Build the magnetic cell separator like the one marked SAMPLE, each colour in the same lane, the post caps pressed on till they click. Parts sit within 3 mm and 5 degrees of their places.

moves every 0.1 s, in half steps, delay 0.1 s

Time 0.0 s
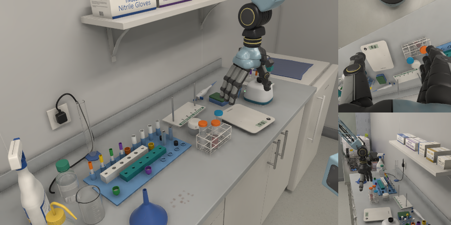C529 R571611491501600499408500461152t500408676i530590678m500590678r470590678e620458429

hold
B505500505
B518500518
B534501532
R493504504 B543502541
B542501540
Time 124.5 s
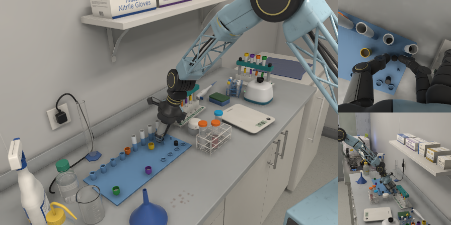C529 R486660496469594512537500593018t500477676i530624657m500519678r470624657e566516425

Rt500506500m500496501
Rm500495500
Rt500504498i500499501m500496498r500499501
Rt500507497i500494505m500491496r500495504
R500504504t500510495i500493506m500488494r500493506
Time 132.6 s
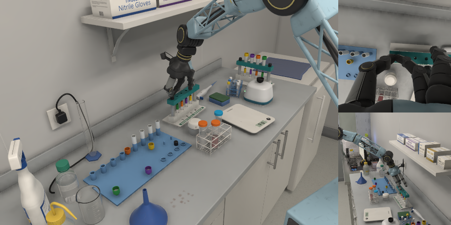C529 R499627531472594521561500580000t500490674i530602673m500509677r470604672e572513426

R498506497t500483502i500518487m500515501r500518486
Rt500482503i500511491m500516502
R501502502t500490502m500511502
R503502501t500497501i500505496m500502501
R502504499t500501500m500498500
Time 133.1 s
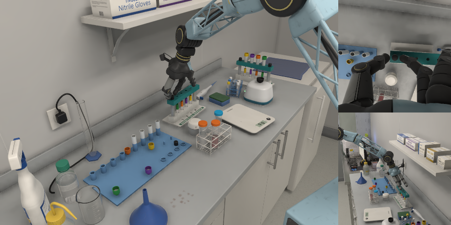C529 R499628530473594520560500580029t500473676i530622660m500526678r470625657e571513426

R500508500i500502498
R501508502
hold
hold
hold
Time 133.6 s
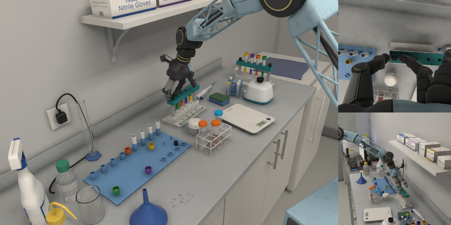C529 R499630530473594520560500580026t500474676i530624657m500523678r470625657e571513427

R500502500t500503500m500497500
R500504500t500505500m500495500
Rt500505500m500495500
Rt500502499m500496499r500499501
Rt500509497i500496504m500485495r500495504
Rt500512495i500493506m500481492r500493506
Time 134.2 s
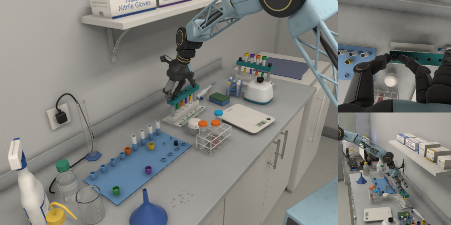C529 R499630530473594520560500580016t500479675i530624657m500518678r470624657e571514427

R500498500t500513495i500493506m500481492r500492506
R499494498t500511496i500492506m500484493r500492506
Ri500492506r500492506
Ri500492506m500485494r500492505
Rt500509497i500492505r500492505
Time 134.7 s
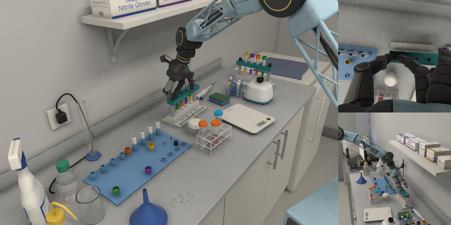C529 R499630530473594520561500580012t500481675i530613667m500516677r470613666e571514427

Ri500492505m500486494r500492505
Rt500506498i500497502m500489496r500495503
R500494500t500502499i500503499m500496499r500501499
Rt500500499i500505497m500501500r500505497
Rt500499500
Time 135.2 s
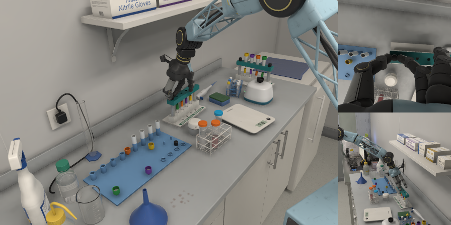C529 R499629530473594520560500580014t500480675i530608670m500517678r470605670e571513427

hold
Rt500498500m500500499
R502498499t500496500m500503499
R501484497500498500500t500495500m500505500
R495468492500496500500t500497500i500502499r500502499
R479464475499486498500t500497501i500508494m500503501r500508494
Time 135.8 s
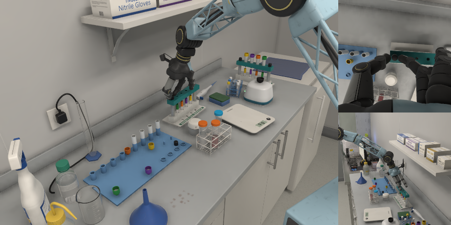C529 R499627530473594520560500580022t500476675i530610668m500522677r470609668e572512426

R463472457499474498500i500509493r500511492
R445482438500462500500i500508493m500501500r500511492
R435490421502454503500i500507494m500501500r500507494
R431504409503450508500t500499500i500505495r500504497
R433524403501450513500i500504497r500502498
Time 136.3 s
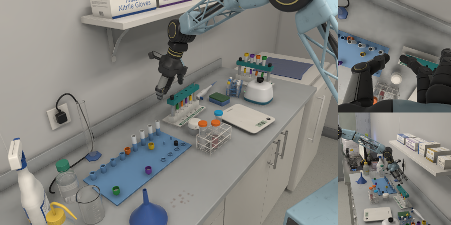C529 R485621514467594512531499595026t500474676i530622659m500524678r470622659e575509423

R439542409501452516500t500499500r500502499
R446554416499456517500
R456556431498464516500r500502498e498512530
R465554449499472513500
R478546469498484508500
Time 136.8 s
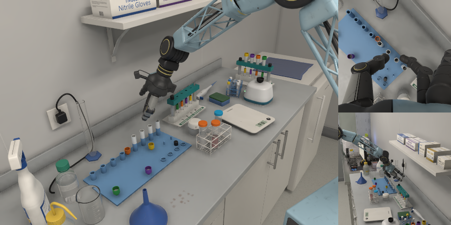C529 R469635490453588495489500599027t500474676i530625657m500524678r470624657e575511429

R492540488498494504500
R499524498
R500510500
hold
hold
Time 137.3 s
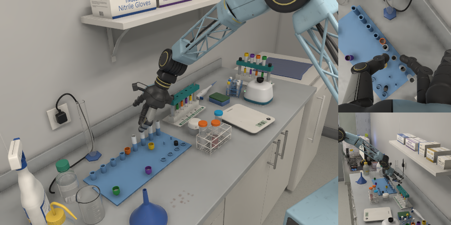C529 R468640488451587493486500599027t500474676i530625657m500524678r470625657e574514432

hold
R500510500
R500520500501498502500
R500528500
R500528500
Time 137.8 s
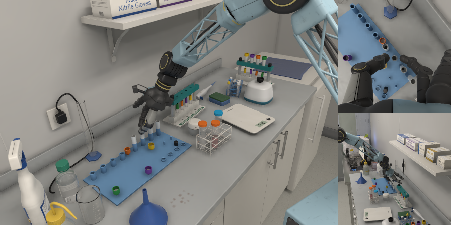C529 R468645488451587493485500599027t500474676i530625657m500524678r470625657e574515434

R500526500
R501520502
R503512501
R502506499
hold
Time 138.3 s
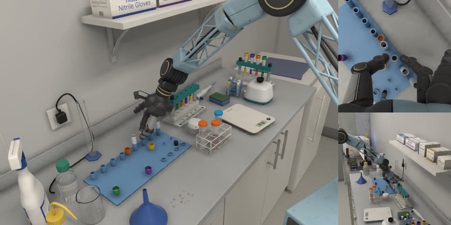C529 R468649488451587493486500599027t500474676i530625657m500524678r470625657e573517436

hold
R500500500
hold
Rt500502500m500499500
R500500500t500505500m500495500
R500502500
R500502500497500499500t500505500m500495500
Rt500505500m500495500
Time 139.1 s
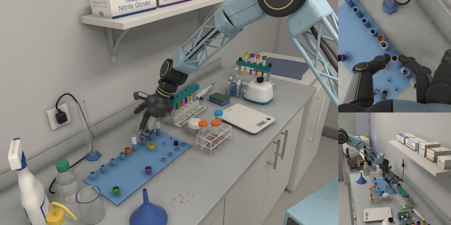C529 R468649488451587492486501599018t500478676i530625657m500519678r470625657e572517436

Rt500505500m500495500
R500498500t500501500m500499500
Rt500503498i500499501m500494497r500498502
Rt500506497i500495504m500488495r500493506
R500498500t500509496i500492507m500485494
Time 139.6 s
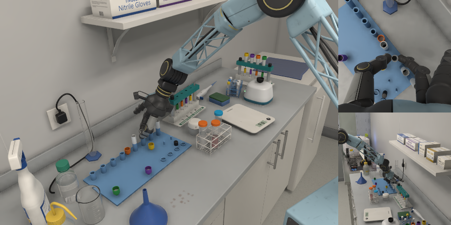C529 R468649488451587492486501599013t500480675i530623659m500517678r470623659e572517436

R500494500i500493506m500487495r500492506
R500480500i500492506m500486495r500492506
R500464500i500491506r500492506
R502452499i500493505r500492505
R503448501i500492505r500492505
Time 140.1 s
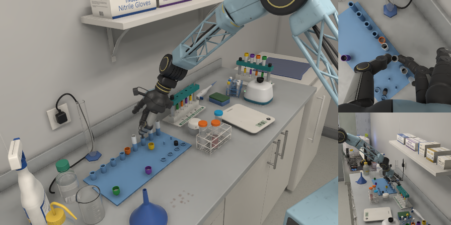C529 R468642488451587492486501599012t500481675i530610668m500516678r470610668e574515434

R508444509i500492505r500492505
R517440522r500492505
R531440544i500495503r500492504
R546444563502498499500
R556446583
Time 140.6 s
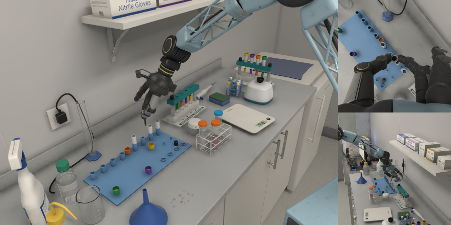C529 R474627497451587492485500599012t500481675i530601674m500516678r470598675e580510432

R561446591502498499500r500496501
R567452593
R570456590502500499500e520504523
R575462590500502500500
R576470589501504502500
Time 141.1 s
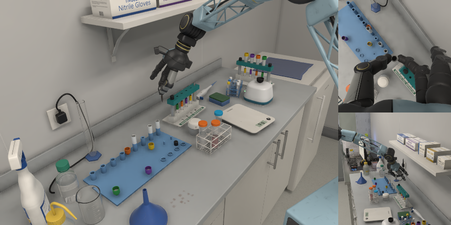C529 R493614522452587493485499599012t500481675i530601674m500516678r470594676e588510438

R575484590501504502500
R569492584
R556506571
R541516557
R523522535
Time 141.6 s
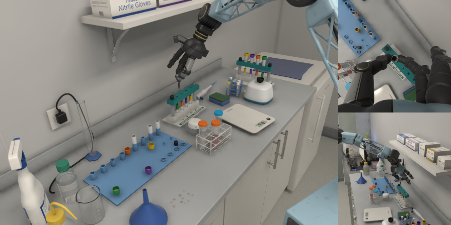C529 R509613543451587494486499599012t500481675i530601674m500516678r470594676e593515449

R511526517502500499500
R503518505
hold
R500502500
hold
hold
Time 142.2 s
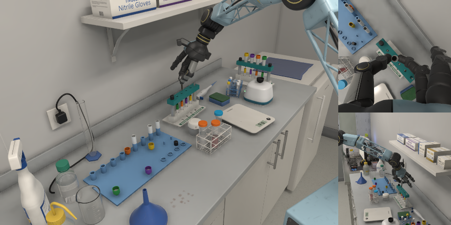C529 R511617545451587495486498599012t500481675i530601674m500516678r470594676e592516451

hold
R499508498501500502500
R498518497504498502500
R499520498
R500518500
R500524500
